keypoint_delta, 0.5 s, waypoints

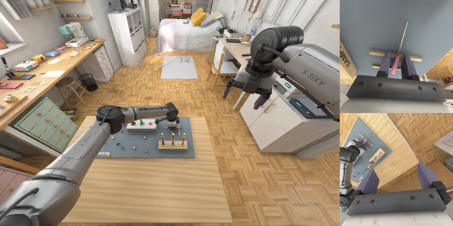R 256 270 309, 0 100 0, 85 0 -53, 94. L 21 671 460, 9 100 0, 0 0 100, 28. Base. Camera 701, 0 75 66, 100 0 0

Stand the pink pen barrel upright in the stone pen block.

R500500500 L500501500500500472500500528 B500500500
